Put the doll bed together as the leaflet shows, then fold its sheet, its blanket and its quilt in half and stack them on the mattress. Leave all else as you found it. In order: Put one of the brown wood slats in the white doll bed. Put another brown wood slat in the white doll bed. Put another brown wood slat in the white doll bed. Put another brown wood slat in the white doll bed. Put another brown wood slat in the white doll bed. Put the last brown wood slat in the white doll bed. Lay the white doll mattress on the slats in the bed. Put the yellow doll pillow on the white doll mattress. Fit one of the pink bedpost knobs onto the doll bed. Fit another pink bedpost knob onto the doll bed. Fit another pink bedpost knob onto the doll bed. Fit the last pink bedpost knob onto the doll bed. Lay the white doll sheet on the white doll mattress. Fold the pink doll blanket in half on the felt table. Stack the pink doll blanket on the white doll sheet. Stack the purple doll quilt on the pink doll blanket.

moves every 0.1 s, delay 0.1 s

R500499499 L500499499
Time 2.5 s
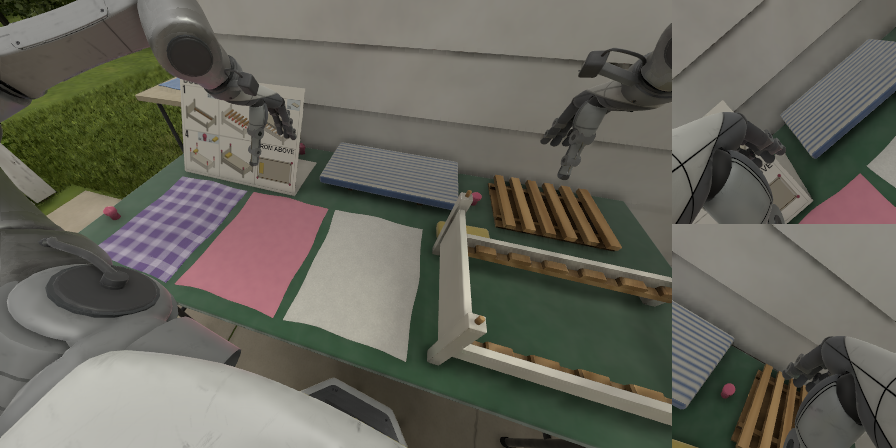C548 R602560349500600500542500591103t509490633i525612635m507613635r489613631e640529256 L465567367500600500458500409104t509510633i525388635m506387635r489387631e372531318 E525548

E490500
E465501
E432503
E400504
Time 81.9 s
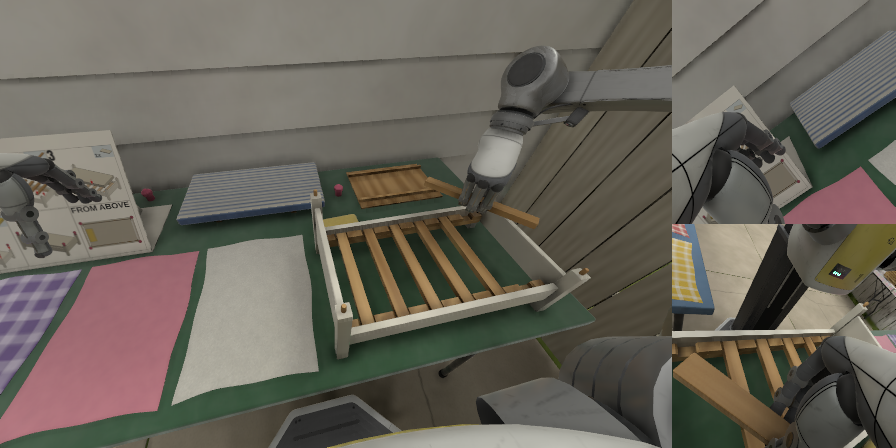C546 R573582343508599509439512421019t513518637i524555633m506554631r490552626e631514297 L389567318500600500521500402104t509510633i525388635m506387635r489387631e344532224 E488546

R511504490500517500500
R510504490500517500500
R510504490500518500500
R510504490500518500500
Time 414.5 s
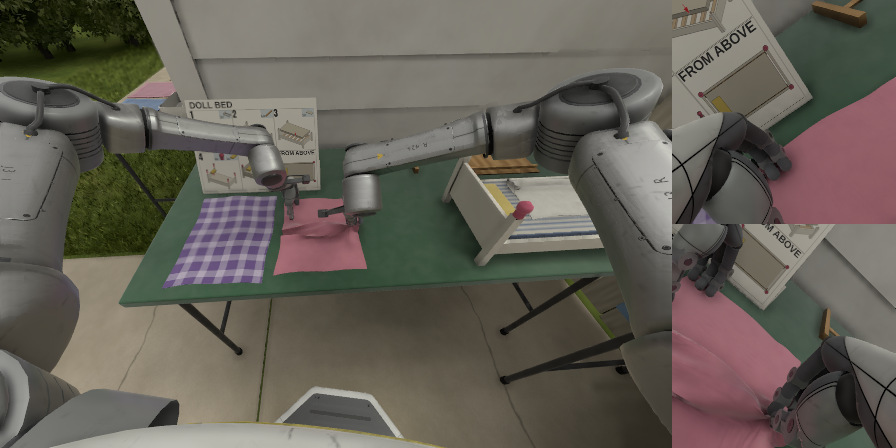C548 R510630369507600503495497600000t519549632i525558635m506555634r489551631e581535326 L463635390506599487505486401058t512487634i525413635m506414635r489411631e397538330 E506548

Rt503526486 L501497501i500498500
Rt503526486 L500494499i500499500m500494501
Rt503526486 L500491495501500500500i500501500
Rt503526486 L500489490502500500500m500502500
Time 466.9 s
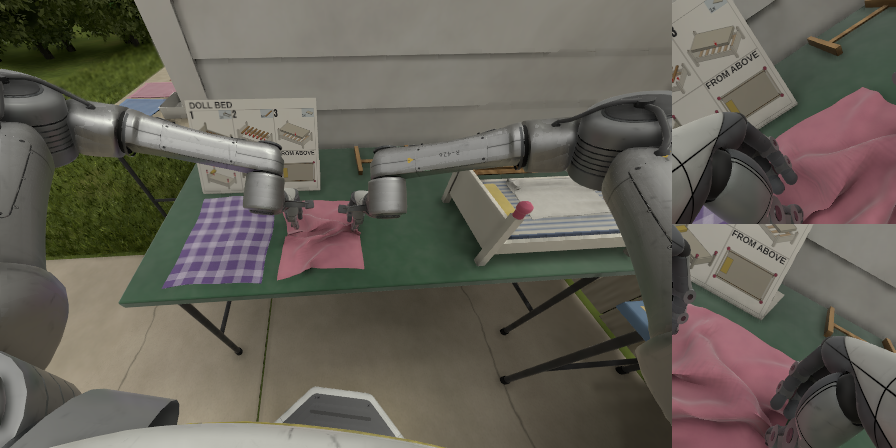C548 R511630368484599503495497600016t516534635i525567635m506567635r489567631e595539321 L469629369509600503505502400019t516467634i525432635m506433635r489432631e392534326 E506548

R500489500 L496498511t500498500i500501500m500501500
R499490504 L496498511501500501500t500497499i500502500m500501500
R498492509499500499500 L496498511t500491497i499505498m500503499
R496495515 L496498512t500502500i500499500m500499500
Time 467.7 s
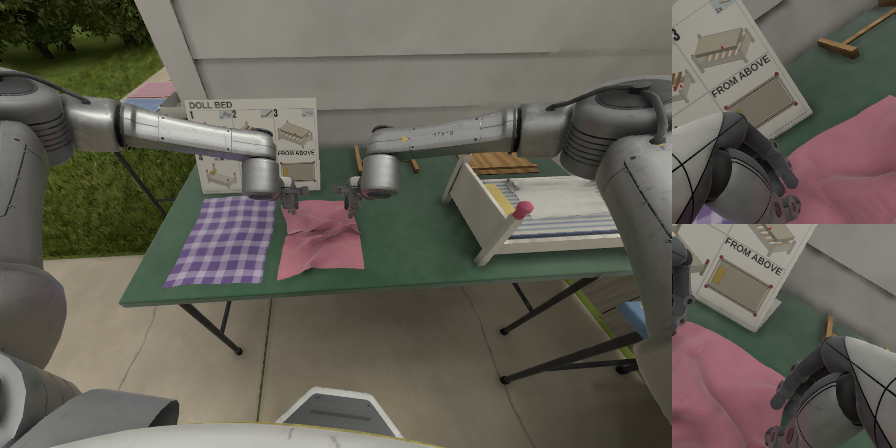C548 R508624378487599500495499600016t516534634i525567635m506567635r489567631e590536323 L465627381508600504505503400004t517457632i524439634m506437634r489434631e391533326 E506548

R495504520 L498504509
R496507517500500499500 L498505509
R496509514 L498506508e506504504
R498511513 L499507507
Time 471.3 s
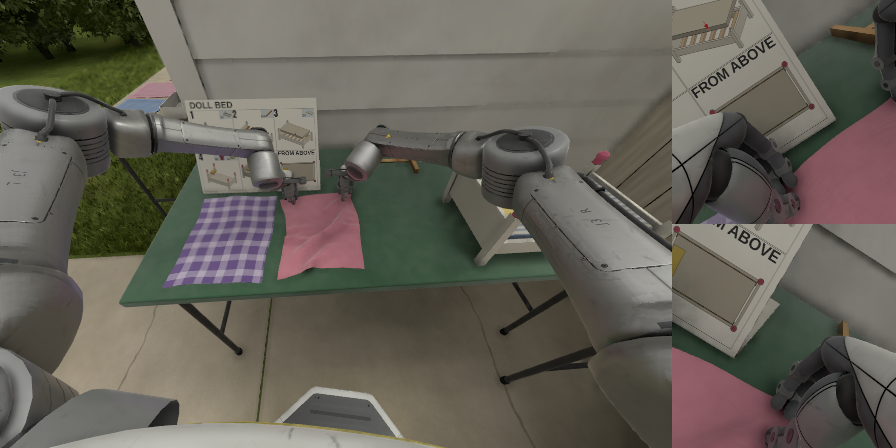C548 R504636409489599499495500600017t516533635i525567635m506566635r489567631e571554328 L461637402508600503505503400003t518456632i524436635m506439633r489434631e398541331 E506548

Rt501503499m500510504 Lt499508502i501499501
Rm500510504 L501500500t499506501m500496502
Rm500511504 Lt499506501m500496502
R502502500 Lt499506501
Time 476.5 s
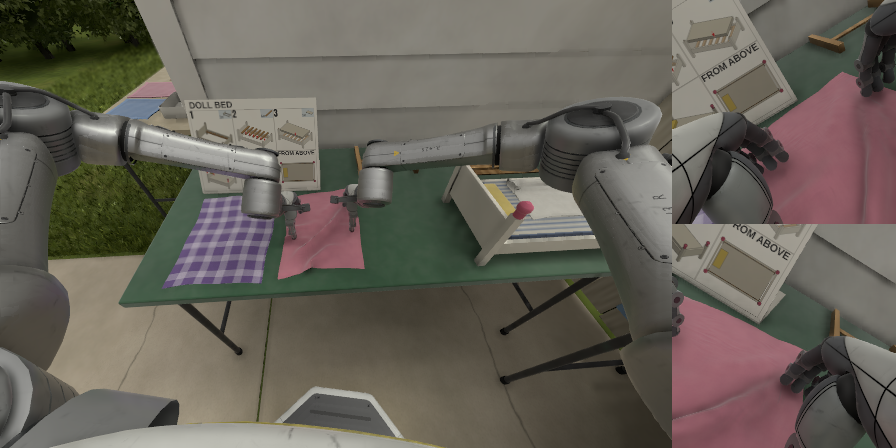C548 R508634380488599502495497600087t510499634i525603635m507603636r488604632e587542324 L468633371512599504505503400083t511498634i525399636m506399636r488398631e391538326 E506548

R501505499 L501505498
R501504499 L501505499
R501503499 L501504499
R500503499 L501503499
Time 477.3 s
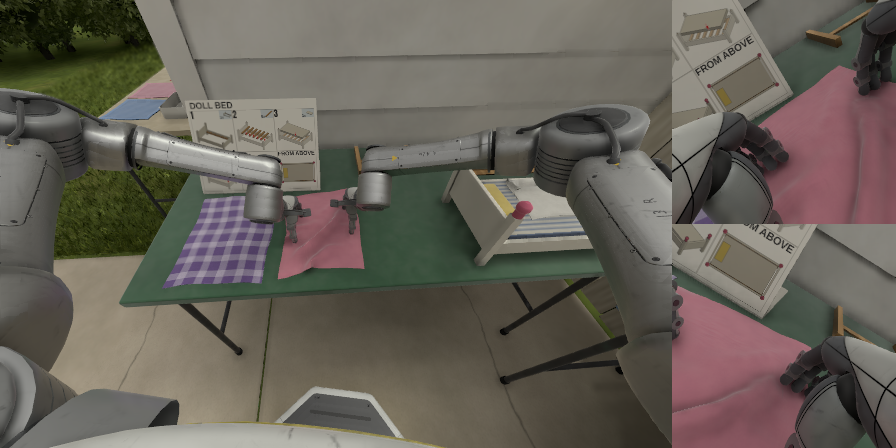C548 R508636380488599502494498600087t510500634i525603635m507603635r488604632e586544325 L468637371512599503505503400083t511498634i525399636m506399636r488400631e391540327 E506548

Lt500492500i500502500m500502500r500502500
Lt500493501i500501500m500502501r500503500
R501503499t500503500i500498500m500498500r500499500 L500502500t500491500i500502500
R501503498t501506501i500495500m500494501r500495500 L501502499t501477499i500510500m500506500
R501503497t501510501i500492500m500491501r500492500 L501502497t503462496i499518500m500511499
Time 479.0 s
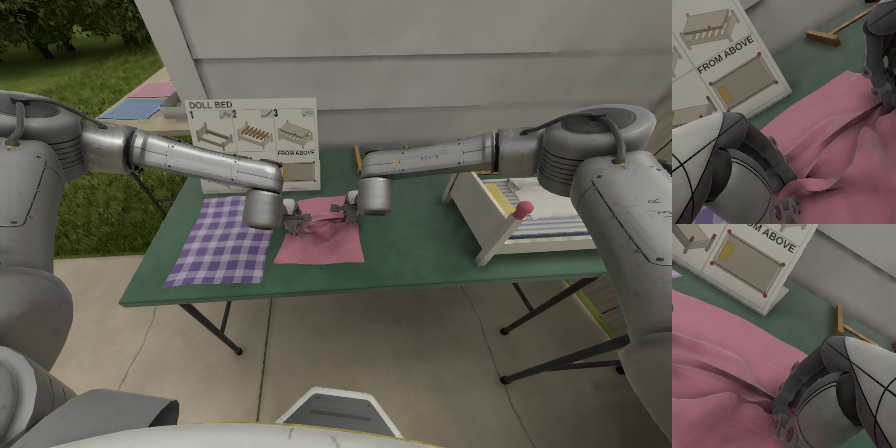C548 R508637376488599502495497600001t519551626i524560631m506578633r489580631e588544324 L468637368512599504506504400016t516463633i525432635m507430634r489428632e391541327 E506548

R500501497t497489505i500501502r500489500 Lt498513501m500489501r500493499
Rt497491503m500497501r500490500 Lt498513501i500497500r500497500
R501499499500500500500t498495502i501501501r500492500 L500499499500500500500t498514501m499494501r500501500
Rt499497501m500498501 Lt498513501
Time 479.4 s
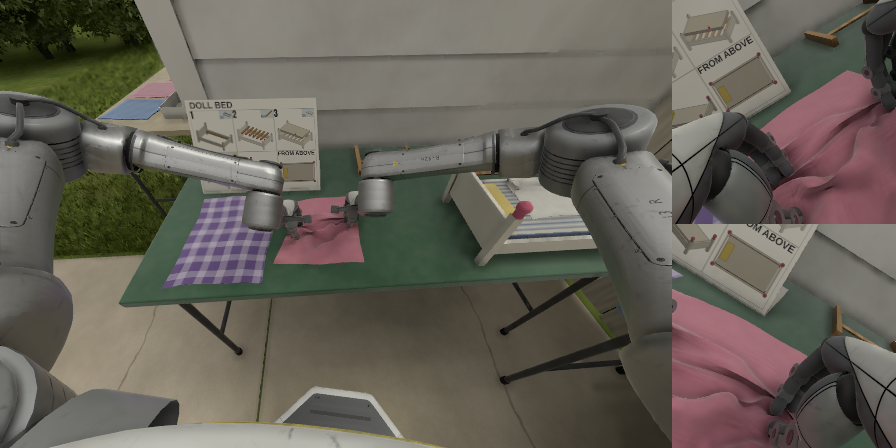C548 R508637376488599503495496600012t517539632i524561634m506574634r488569632e588544324 L468637367512599504505504400035t515471633i525421636m507420635r488420631e391541327 E506548

R500500499t499500500r500496499 Lt498510500m500499500r500501500
Rt499501500i500499500m500498500 L501500499t499507500i500501500
Rt499501500 Lm500501500
Rt499500500r500498500 Lt499503501m500503500
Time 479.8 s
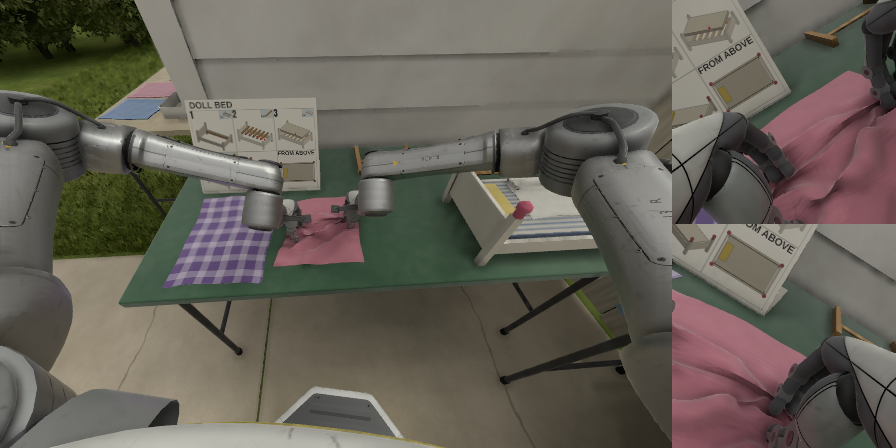C548 R509636376488599503495496600014t516536633i524561634m507572635r488564631e588544324 L468636367512599504505504400045t513481634i525421636m506417636r488421631e391541326 E506548

Lt500502501m500504500
Rt499498501i500501501 Lt500501501
R500498498 L500499499t500500501
R500495498t499498501 L500497499
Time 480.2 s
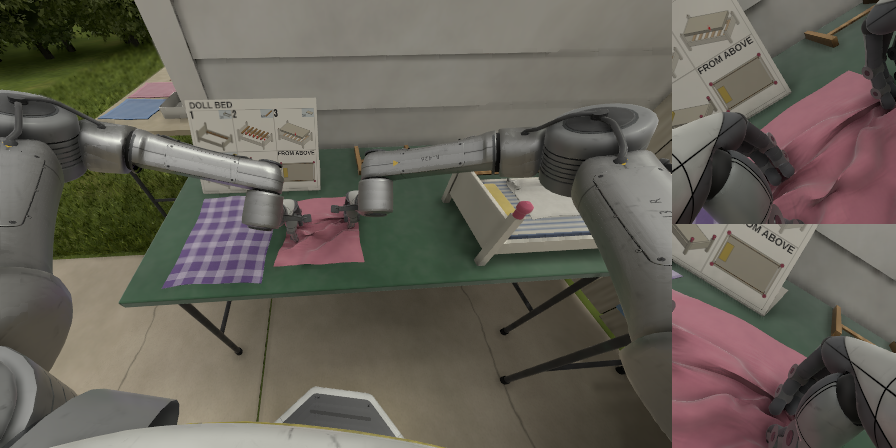C548 R509636376488599503495496600014t516535633i524560635m507571635r488563632e588544324 L468636367512599504505503400043t513480634i525422636m506421636r488421631e391541327 E506548

R501492499r500498500 L501494499t500499500
R502490499 L501491499t500498500
R504490499t500498501i500508501m500499501r500508500 L502490499t501497499
R506490498500501500500t499495500i500512501m500502501r500510500 L504490500
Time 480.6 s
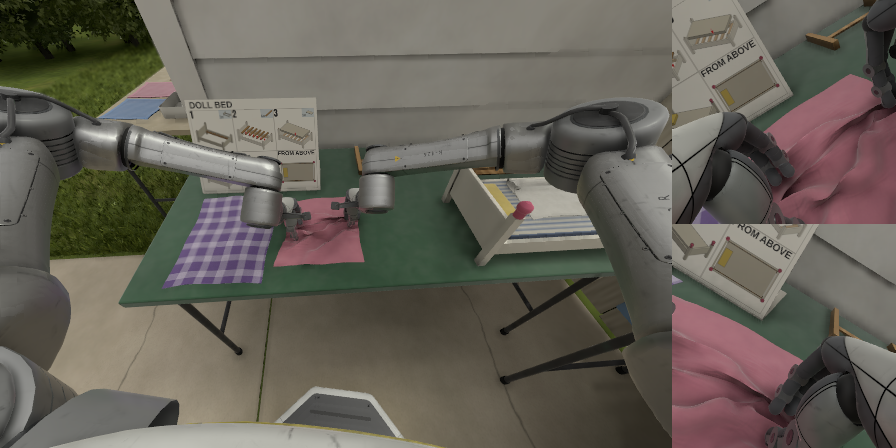C548 R509634376488599503495496600015t516534634i524561635m507570635r488561631e589542324 L468634367512599504505503400042t514480635i525422636m506422636r488421631e390539326 E506548

R509491496500502500500t499492500i500513500m500506500r500510500 L506491501500501501500
R512492495499502499500t498490500i500511500m500509500r500511500 L508491501500502501500t500499500
R515492496499502499500t499492500i500508500m500508500r500510500 L510491502500502501500
R516492495499502499500m500504500 L512491503499502501500
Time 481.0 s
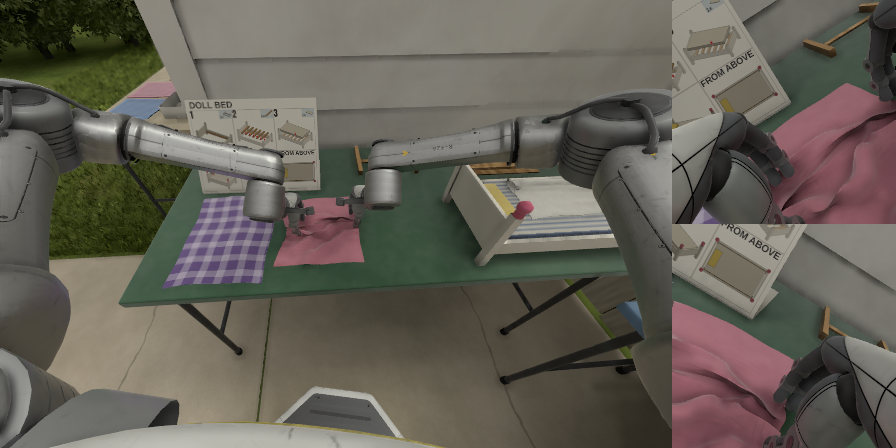C548 R513630375489599503497497600037t514524634i524577636m507578635r488576631e592539322 L471630367511599504504504400039t514477634i525422636m506422636r488421631e392537327 E506548

R516493494499502499500 L513492503499503501500
R516493495499503499500 L513492502500503501500
R515492495499503499500 L512492502500502501500
R515492495500502499500 L512492503500502501500
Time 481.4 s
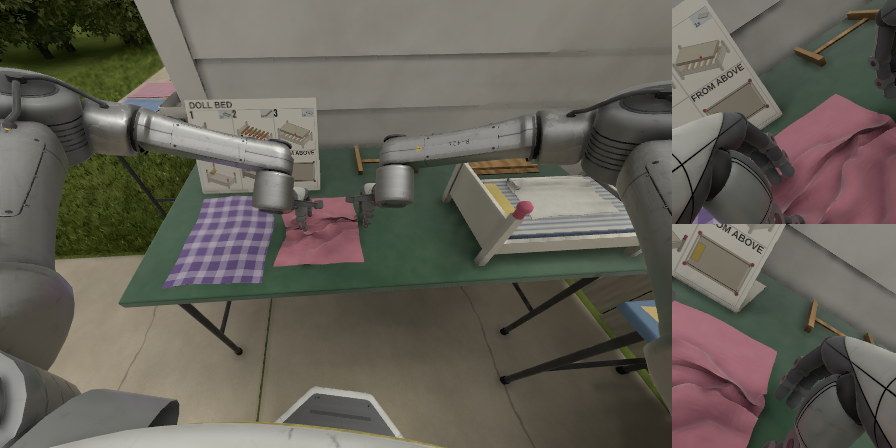C548 R520627373490600502501498600042t514521634i524580636m507580635r488581631e597536320 L476627369510599503500503400039t514477634i525422636m506422636r488421631e395535329 E506548

R515492494500502499500 L513492503499503501500
R516492495499503499500 L513491502499503501500
R515493495499503499500 L513491503500503501500
R515493494499502499500 L513492503500503501500
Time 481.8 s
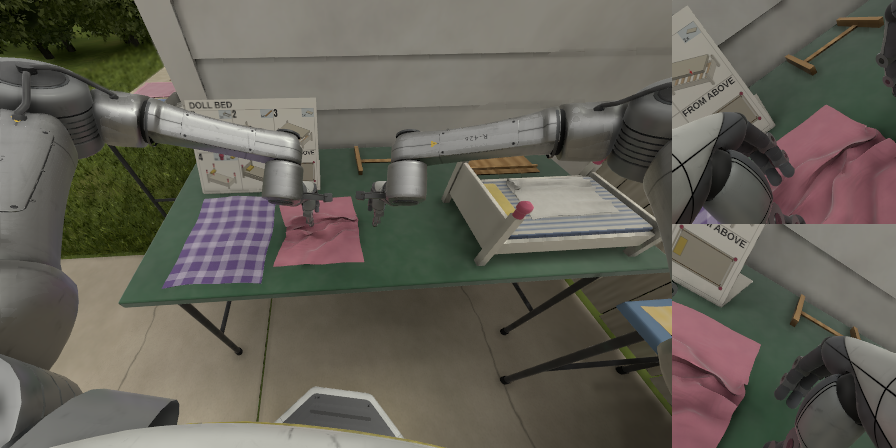C548 R527623371492600502505499600042t514521634i524580636m507580635r488581631e601533317 L482623371508600501496501400039t514477634i525422636m506422636r488421631e400533330 E506548

R515492494499502499500 L512492502
R515492495499502499500 L512491502500502501500
R514493496499502499500 L511492502499503501500
R513494495500502499500 L510494502
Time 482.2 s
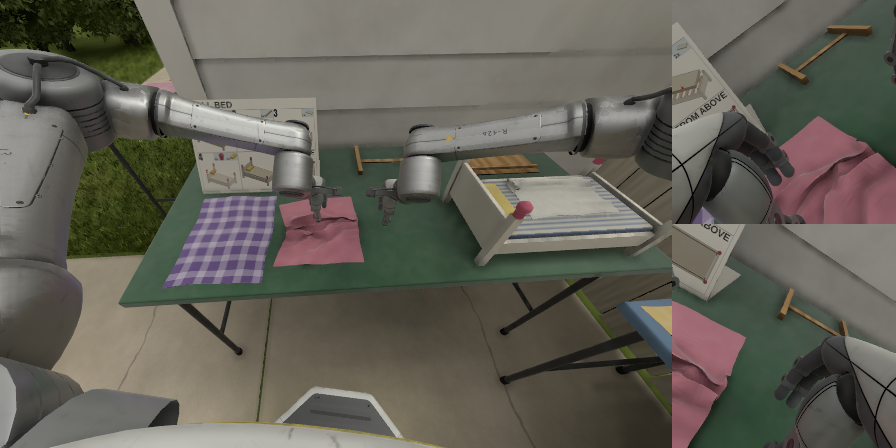C548 R533620369493600501508500600042t514521634i524580636m507580635r488581631e606530314 L487620372506600500492501400039t514477634i525422636m506422636r488421631e404531332 E506548

R509495496500502499500 L507495501500501500500
R506496497 L504496501
L502498500500501500500
hold
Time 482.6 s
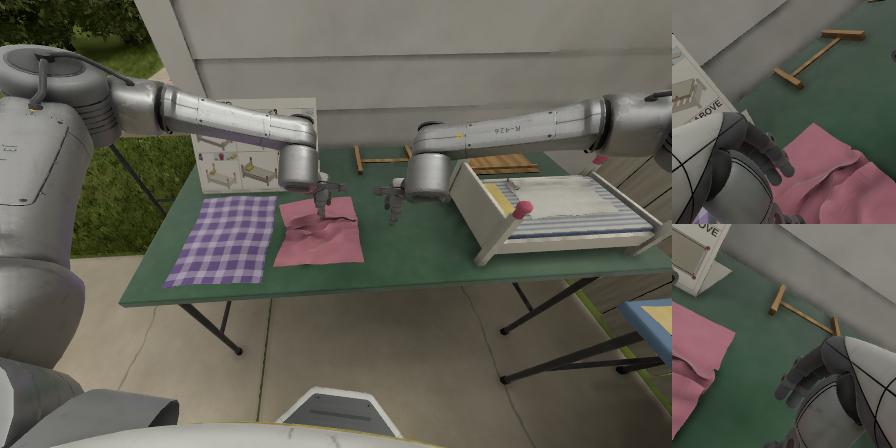C548 R537619368494600501510500599042t514521634i524580636m507580635r488581631e609528312 L490619373506600500490500400039t514477634i525422636m506422636r488421631e406530333 E506548

L500499499
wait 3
L499499499
R499499499
hold
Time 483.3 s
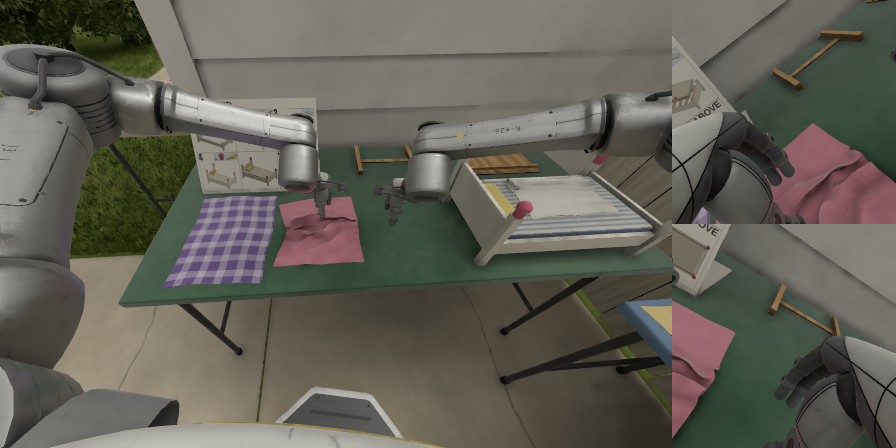C548 R537619368494600501510500599042t514521634i524580636m507580635r488581631e609528312 L490619373506600499490500401039t514477634i525422636m506422636r488421631e406530333 E506548

hold
hold
B496500503
B485499512
B469498524
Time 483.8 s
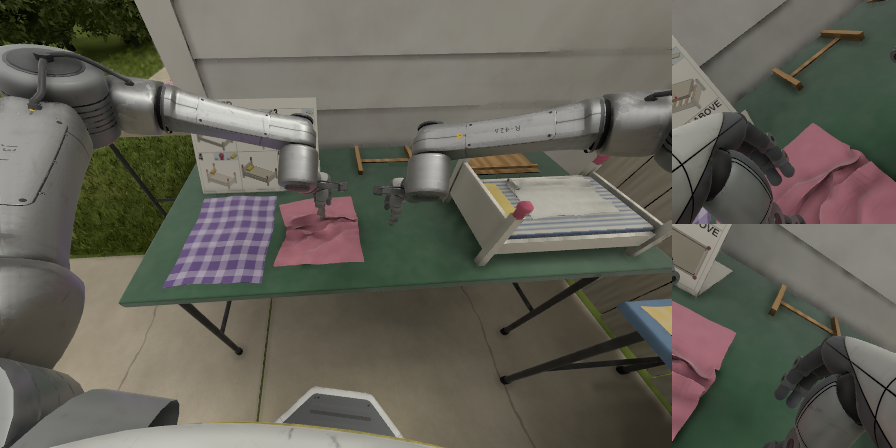C548 R537619368494600501510500599042t514521634i524580636m507580635r488581631e609528312 L490619373506600499490500401039t514477634i525422636m506422636r488421631e406530332 E506548

B456497533
B450497538
B449497539
B454497535
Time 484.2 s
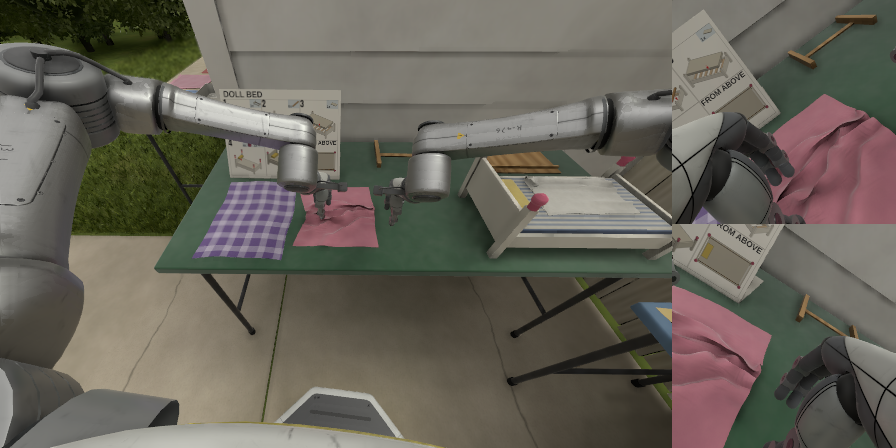C548 R537618367494600501510500600042t514521634i524580636m507580635r488581631e609528312 L490618373506600500490500401039t514477634i525422636m506422636r488421631e406530333 E506548

B465498527
B481499516
hold
hold
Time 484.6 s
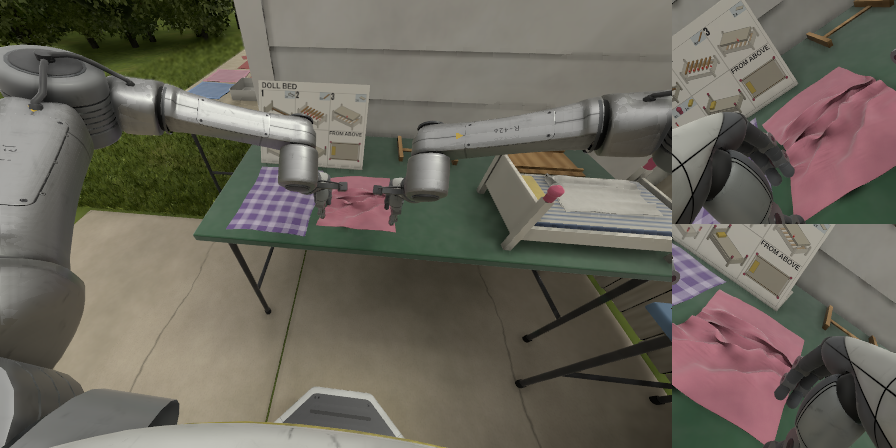C548 R537618369494600501510500599042t514521634i524580636m507580635r488581631e609528314 L490618374506600500490500401039t514477634i525422636m506422636r488421631e407531335 E506548

hold
hold
hold
hold
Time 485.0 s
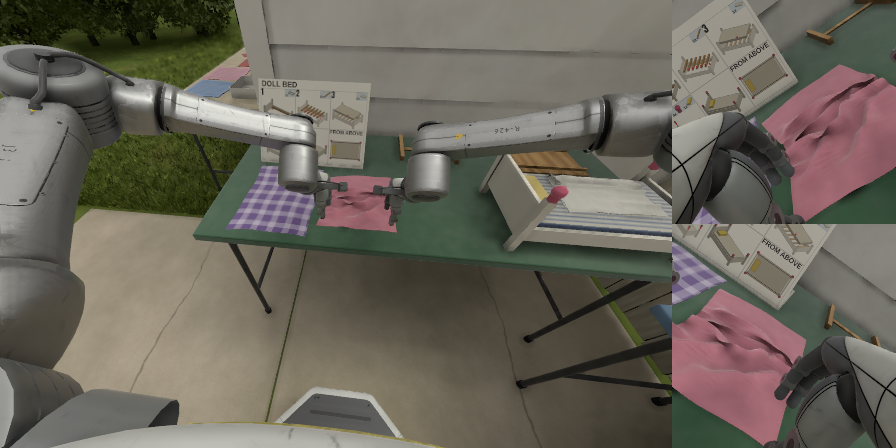C548 R537619368494600500510500599042t514521634i524580636m507580635r488581631e609528311 L490619373506600499490500401039t514477634i525422636m506422636r488421631e406530332 E506548

hold
hold
hold
hold
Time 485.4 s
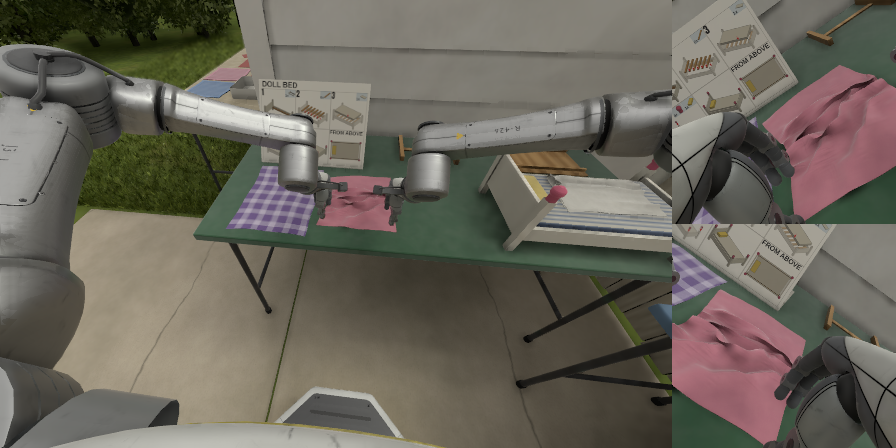C548 R537619368494600501510500599042t514521634i524580636m507580635r488581631e609528312 L490619373506600499490500401039t514477634i525422636m506422636r488421631e406530333 E506548

R500501499 L500501499
R500508499e499511501 L500508499e501511501
R500517499e499519501 L500517499e501519501
R500522499e499523501 L500522499e501523501
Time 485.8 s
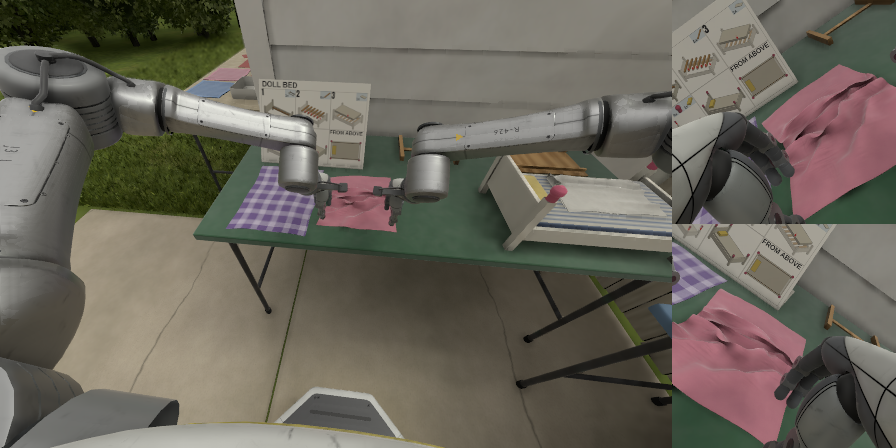C548 R537619368494600501510500599042t514521634i524580636m507580635r488581631e609529312 L490619373506600499490500401039t514477634i525422636m506422636r488421631e406532333 E506548

R500521499e499523501 L500521499e501522501
R500517499e499520500 L500517499e501520500
R500509499e499513500 L500509499e500514500
Re500506500
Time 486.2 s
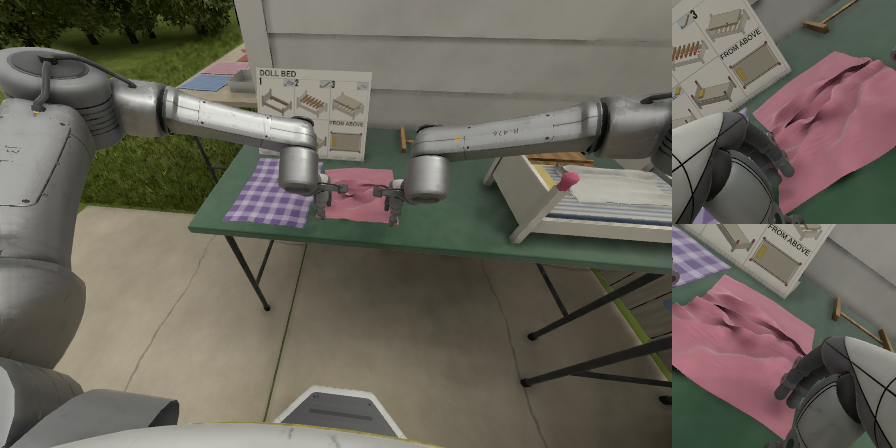C548 R537620368494600501510500599042t514521634i524580636m507580635r488581631e609528312 L490620373506600499490500401039t514477634i525422636m506422636r488421631e406530333 E506548

hold
hold
hold
Rt500501500i500499500m500499500r500499500
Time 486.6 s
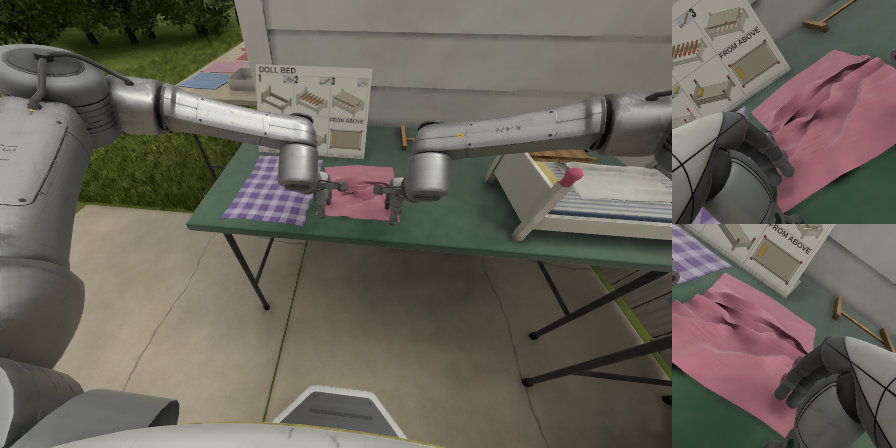C548 R537619368494600501510500599042t514521634i524580636m507580635r488581631e609528312 L490618373506600499490500401039t514477634i525422636m506422636r488421631e406530333 E506548

R500500499t500497500i500503500m500503500r500503500 L500501499t499503500i500496500m500497500r500497500
R500502499t499494500i500506500m500507500r500506500 L500502499t499507500i500493500m500493500r500493500
R501504500t499491500i500510500m500510500r500509500 L501503500t498510500i500490500m500491500r500491500
R501504500t499491500i500509500m500509500r500509500 L501504500t498511500i500490500m500490500r500490500
R501504500 L501505500r500493500
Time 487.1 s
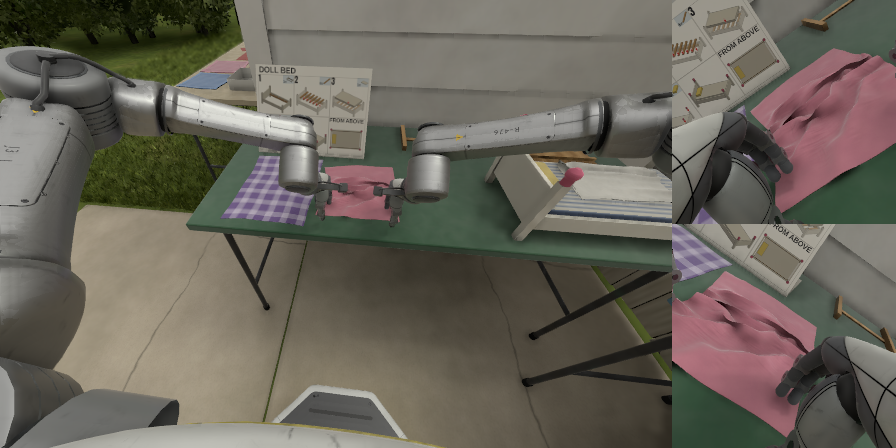C548 R537620368494600501510500599054t513516634i524586636m507587635r488587632e609529312 L490620373506600499490500401052t513483634i525415636m506415636r488414631e407531333 E506548

R501505500500501500500 L501506500
R501505500 L501505500
R501505500 L501505500
R501504500 L501504500
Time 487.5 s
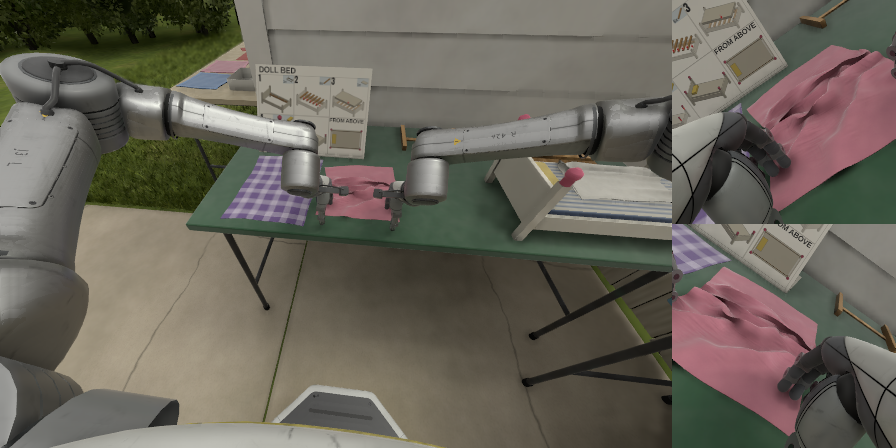C548 R537622369494600500511500599065t512510634i524592636m507592635r488592631e609530313 L490622374506600499490500401066t512490634i525409636m506409636r488408631e407533334 E506548

R500504499 L500504499
R500503499 L500503499
R500503499 L500503499
R500502499 L500502499m500499500
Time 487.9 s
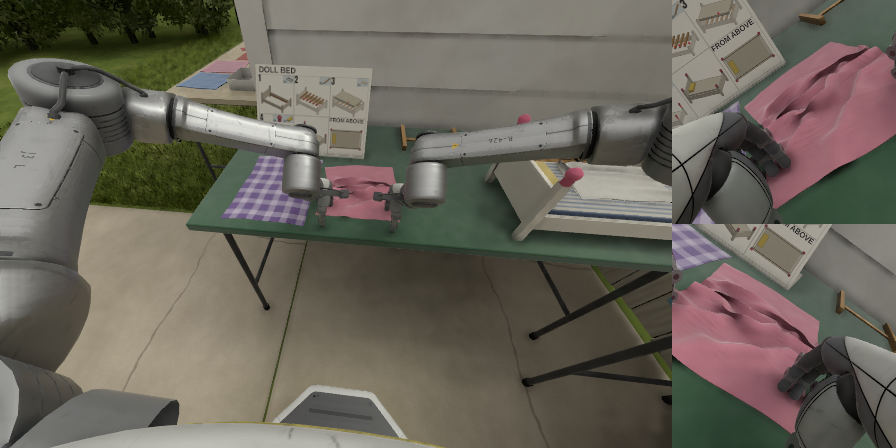C548 R538624369494600501511500599065t512510634i524592636m507592635r488593631e609532313 L491624374506600499490500401066t512490634i525408636m506409636r488408631e408534334 E506548

R500502498 L500502499
R500502498 L500502498
R500502497 L500502497
R500502495 L499502495
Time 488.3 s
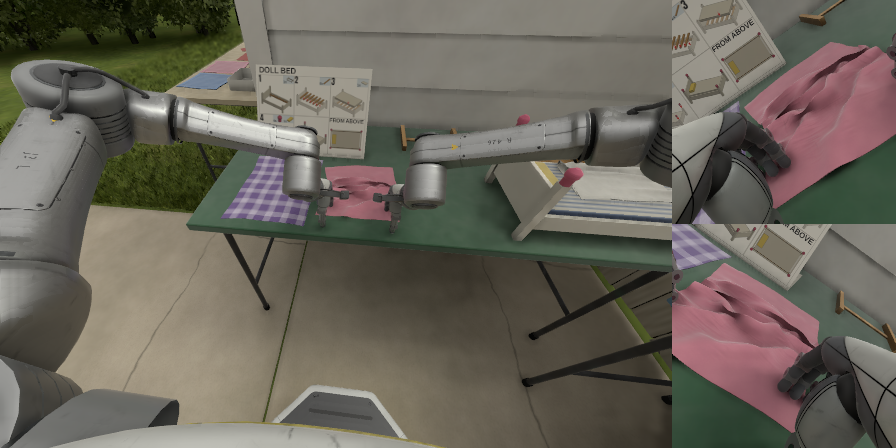C548 R538625369494600501511499599066t512510634i524592636m507592635r488593631e609532313 L491625374506600500490501401066t512491634i525408636m506408635r488408631e408535335 E506548

R500502492m500499501 L499502492
R499502490 L499502490
R499502488m499495501 L499502488
R499502486m499492501 L498502486m500507500
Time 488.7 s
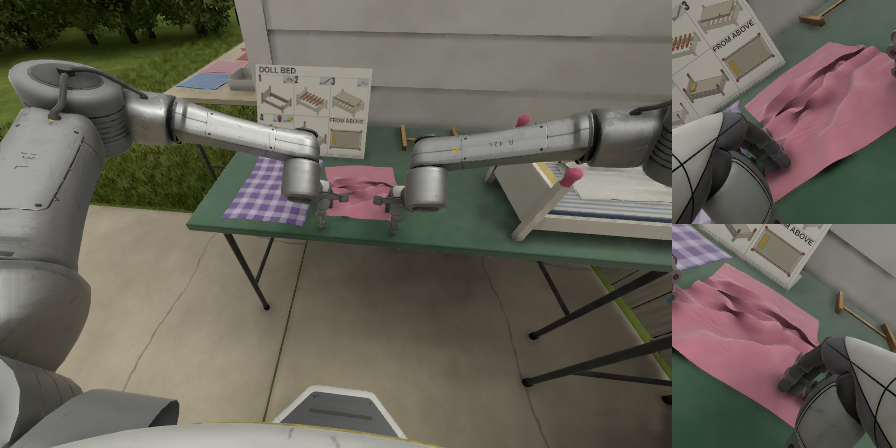C548 R538624367494600502511499599069t512510634i524592636m507598635r488593631e609532313 L490625372506600501490501401070t512491634i525408636m506402635r488408631e408534334 E506548

R499502485m499490500 L498502484m500509500
R498502483m499488500 L498502484498500500500m500510500
R498502483m499487499 L498502484m500511500
R499502483m500488499 L497502483m500511500
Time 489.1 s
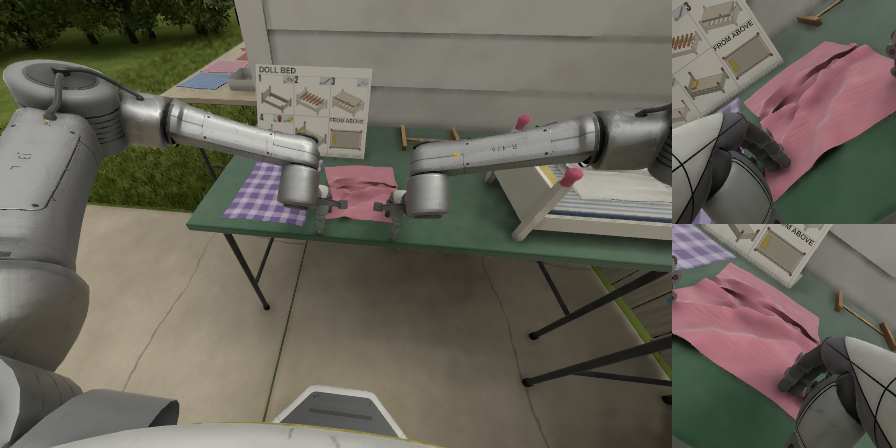C548 R537624362494600502511498599068t512510634i524592636m506597636r488593631e610532312 L490625367506600501490501401069t512491634i525408636m507402635r488408631e406534334 E506548

R499502483m500489499 L497502483m500511500
R499502484498500500500 L498502483m500510499
R499502485 L498502484m500509499
R499502485 L498502486
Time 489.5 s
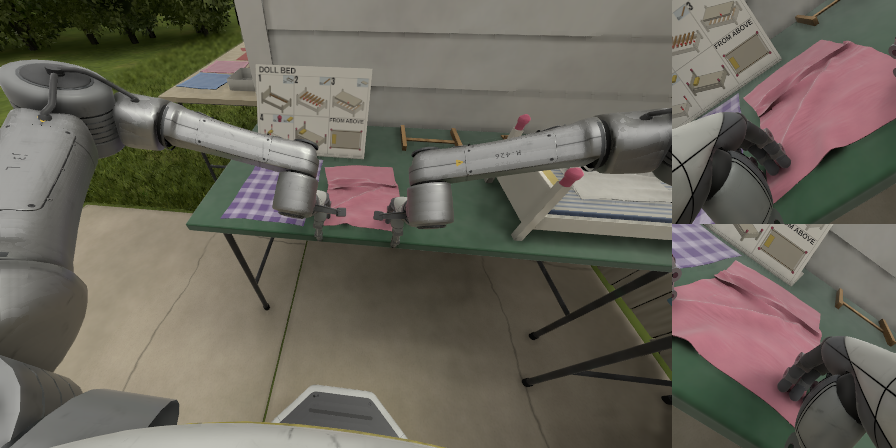C548 R537624356494600502511499599065t512510634i524592636m506591635r488593631e611532311 L489625361506600500490501401066t512491634i525408636m507408636r488408631e405534333 E506548

R499502487 L499502487
R499502489m500494500 L499502489m499505500
R499502490 L499502490m499504500
R499502492m500495500 L499502492
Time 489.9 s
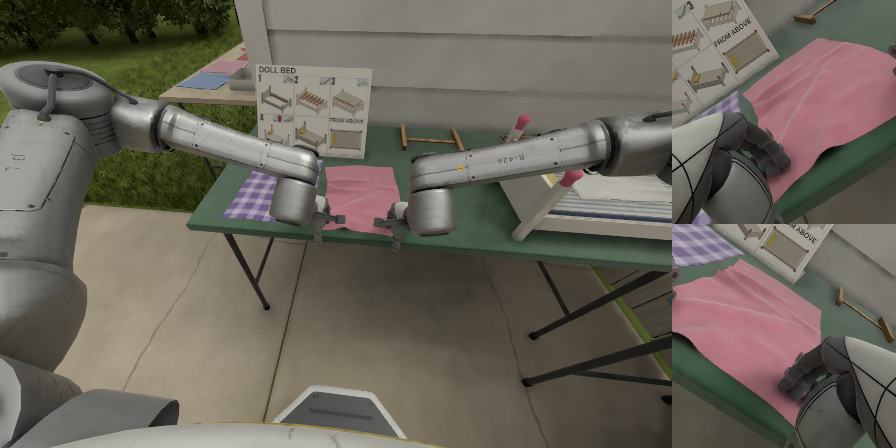C548 R536624351494600502511499599065t512510634i524592636m506591635r488593631e612532311 L488625357506600500490501401065t512491634i525408636m507410635r488408631e405534333 E506548

R499502494 L499502494
Lm499504500
hold
hold
R500502495 L499502495
